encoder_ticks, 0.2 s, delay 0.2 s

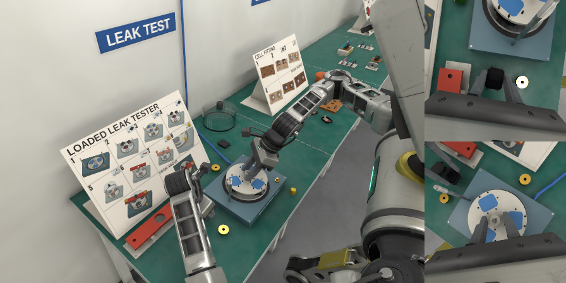R joints 83 49 -95 127 -118 66 46, 407 -105 86, 35 26 -90, 60 -80 0, 34. L joints 46 21 -41 88 -113 99 -57, 463 66 45, -9 -41 -91, -98 22 0, 37. Torso joints 376. Base. Camera 208 467 708, 39 -66 -64, -86 -52 1
2995,2608,971,3492,709,2804,2576,34,2569,2285,1585,3052,761,3171,1400,37,376,0,0,2048

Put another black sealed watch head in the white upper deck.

2994,2608,971,3492,708,2804,2576,34,2574,2281,1596,3057,763,3186,1405,1,376,0,0,2048
